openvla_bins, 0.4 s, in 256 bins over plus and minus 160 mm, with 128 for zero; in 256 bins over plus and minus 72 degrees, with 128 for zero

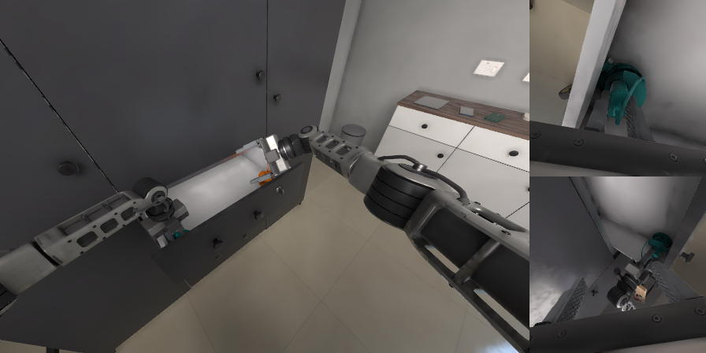R -55 -33 587, -89 35 30, 40 91 13, 94. L -287 194 604, 0 74 67, 63 -52 57, 24. Base. Head 6 42. Camera 624, 0 -74 -67

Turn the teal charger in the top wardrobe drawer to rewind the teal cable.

128 128 128 128 128 128 218 129 129 127 128 107 109 31 128 128 128 128 128
